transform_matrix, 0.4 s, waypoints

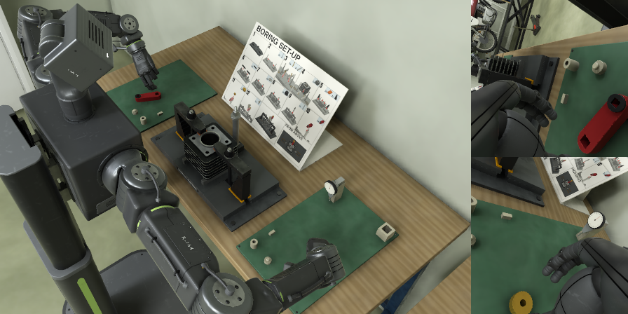R 375 -457 65, 0 0 -100, 71 70 0, 44, tips 12 11 104, 20 68 106, 5 68 105, -8 33 55, -18 33 50. L 413 384 74, 34 -16 -93, 42 91 0, 41, tips 13 -13 104, 20 -66 105, 5 -66 105, -8 -34 55, -18 -32 50. Base. Camera -138 -800 1162, 40 51 -76, 79 -61 0
right matrix: -0.705 0.709 0.002 0.375 0.709 0.705 -0.003 -0.457 -0.004 0.000 -1.000 0.065; gripper: 0.044; thumb: 0.012 0.011 0.104; index: 0.020 0.068 0.106; middle: 0.005 0.068 0.105; ring: -0.008 0.033 0.055; little: -0.018 0.033 0.050
left matrix: -0.840 0.422 0.341 0.413 0.391 0.907 -0.160 0.384 -0.376 -0.001 -0.927 0.074; gripper: 0.041; thumb: 0.013 -0.013 0.104; index: 0.020 -0.066 0.105; middle: 0.005 -0.066 0.105; ring: -0.008 -0.034 0.055; little: -0.018 -0.032 0.050
base: 0.000 0.000 0.000

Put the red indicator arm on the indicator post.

right matrix: -0.705 0.709 0.003 0.375 0.709 0.705 -0.002 -0.457 -0.004 0.000 -1.000 0.066
left matrix: -0.840 0.424 0.338 0.412 0.395 0.906 -0.155 0.384 -0.372 0.003 -0.928 0.035; thumb: 0.013 -0.014 0.104; index: 0.020 -0.065 0.105; middle: 0.005 -0.065 0.105
